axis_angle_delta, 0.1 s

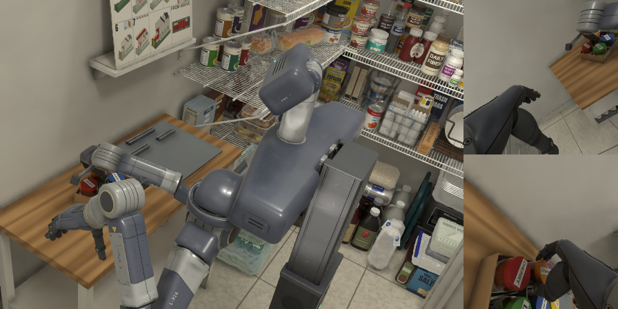R 613 -15 86, 6 -42 -91, 96 -21 16, 42, tips 8 19 123, 25 73 125, 6 79 126, -10 43 56, -22 42 51. L 331 343 241, 0 0 -100, -100 0 0, 96, tips 15 12 123, 21 -106 124, 4 -106 125, -13 -107 122, -28 -104 102. Base. Camera -225 932 1070, 32 -77 -56, -85 -49 18

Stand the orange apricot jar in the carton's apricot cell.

right position: 0.0 0.0 -0.5; rotation: -0.44 -0.69 0.58 0.1; gripper: 2.7; thumb: 0.4 2.6 -0.7; index: -0.2 -0.9 -0.2; middle: 0.0 -1.5 -0.4; ring: 0.0 0.0 0.0; little: 0.1 -0.1 0.1
left position: 0.0 0.0 0.0
base: 0.0 0.0 0.0
